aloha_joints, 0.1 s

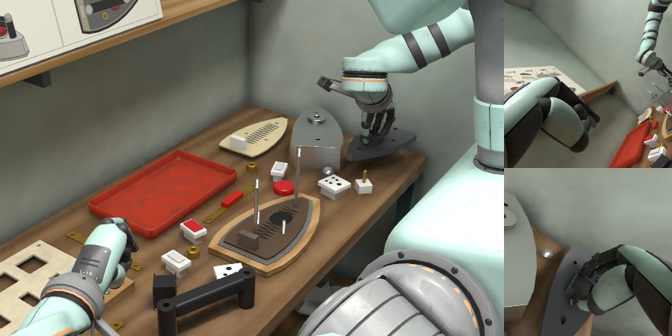R joints 118 98 -128 118 -150 104 -66, 431 -501 75, 12 -9 -99, -13 -99 8, 27, tips 13 20 104, 22 59 106, 5 59 105. L joints 33 79 -35 125 13 24 47, 451 129 166, 34 -78 -53, -20 49 -85, 0, tips 18 -37 67, 15 -39 104, 5 -37 62. Torso joints 173. Base. Camera -43 596 650, 49 -72 -49, -82 -58 3
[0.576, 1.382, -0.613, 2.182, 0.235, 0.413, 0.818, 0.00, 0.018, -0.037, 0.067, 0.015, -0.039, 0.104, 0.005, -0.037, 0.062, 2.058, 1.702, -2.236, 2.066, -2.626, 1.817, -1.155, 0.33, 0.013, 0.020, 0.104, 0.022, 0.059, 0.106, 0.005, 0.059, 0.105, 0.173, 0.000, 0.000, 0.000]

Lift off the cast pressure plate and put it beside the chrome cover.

[0.571, 1.382, -0.610, 2.182, 0.235, 0.416, 0.815, 0.00, 0.018, -0.037, 0.067, 0.015, -0.039, 0.105, 0.005, -0.036, 0.062, 1.958, 1.662, -2.235, 2.056, -2.646, 1.720, -1.045, 0.15, 0.018, 0.055, 0.089, 0.017, 0.036, 0.097, 0.004, 0.043, 0.097, 0.173, 0.000, 0.000, 0.000]
